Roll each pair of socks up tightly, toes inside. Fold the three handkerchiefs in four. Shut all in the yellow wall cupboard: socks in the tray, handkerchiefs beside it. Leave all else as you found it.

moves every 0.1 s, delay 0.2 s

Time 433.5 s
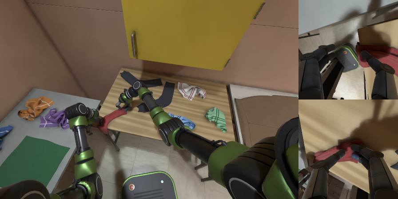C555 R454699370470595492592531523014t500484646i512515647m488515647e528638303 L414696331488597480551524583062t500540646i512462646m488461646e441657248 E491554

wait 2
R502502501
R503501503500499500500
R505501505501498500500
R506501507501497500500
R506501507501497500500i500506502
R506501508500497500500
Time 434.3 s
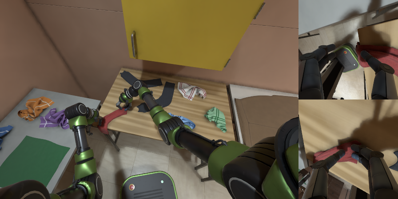C555 R454699368470595492592531524014t500484646i512515647m488515647e526638301 L413697329487597480552524582062t500540646i512462646m488461646e439658246 E491554

R506501507500497500500
R506501507500497500500i500504501m500507502
R506501507501497500500m500508502
R506501507501497499500i500503501
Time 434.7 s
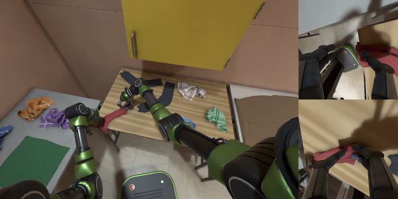C555 R456699371470595491591531527014t500484646i512517647m488513646e526636304 L413697329487597480552524582062t500540646i512462646m488461646e439658246 E491554

R506501507501497499500m500509502 Lt500496499
R506500507500497500500i500501500
R506500506500497500500i500498499m500501500 Lt500501500
R506500506m500498500 Lt500504500
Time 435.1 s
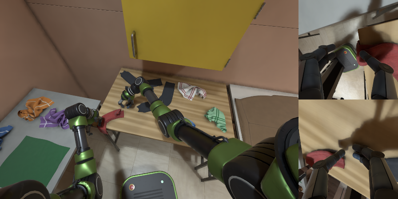C555 R458699375471595490590531531017t500484646i512518648m488519647e527632310 L414696331487597480551524583058t500536645i512462646m488461646e441657248 E491554

R505500506500497500500i500498499
R505500506m500498500
R504500506501497500500i500499500m500499500
R505500506501497500500i500499500
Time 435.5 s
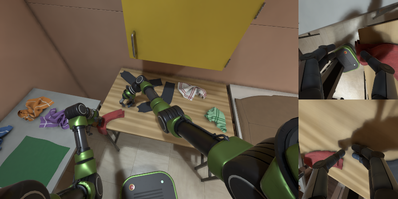C555 R459699378471595489589531533015t500484646i512516647m488516647e526629313 L414696331487597479551524583061t500539645i512462646m488461646e441657248 E491554

R504500505
hold
hold
R502499499m500501500
